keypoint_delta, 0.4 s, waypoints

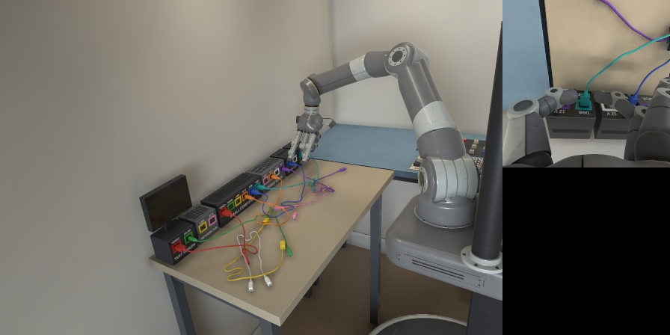R 174 587 1446, -11 99 1, -54 -5 -84, 26, tips 0 -26 157, 30 124 158, 0 23 160, -30 125 156. Base. Camera 653, -5 40 92, 99 13 0

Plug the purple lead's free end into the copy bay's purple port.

R509473491504500496499500510t500501500i500502498m500499501r500500500 B500500500
